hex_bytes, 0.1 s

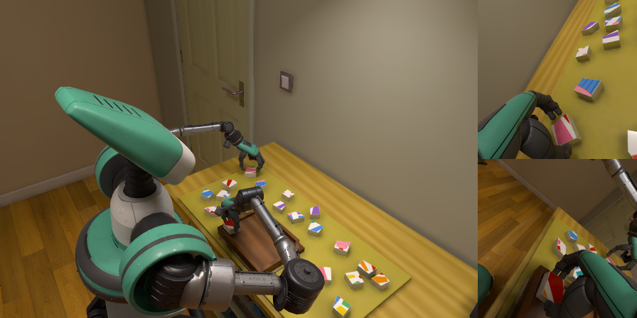R -40 875 910, 2 100 1, -52 0 85, 43, tips 15 18 124, 24 76 125, 6 76 126, -10 41 60, -21 40 55. L 38 895 1280, 1 100 -1, -99 1 11, 50, tips 15 -14 124, 24 -79 125, 6 -79 125, -10 -40 66, -21 -39 60. Base. Camera 947, -1 55 83, 100 2 0

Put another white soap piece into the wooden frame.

81380281E800800800B438008008008008008008008008008008008008008008007F87FE81F80080080084D8017BA80180083080180082D8008018007E67FD8007F2800800800
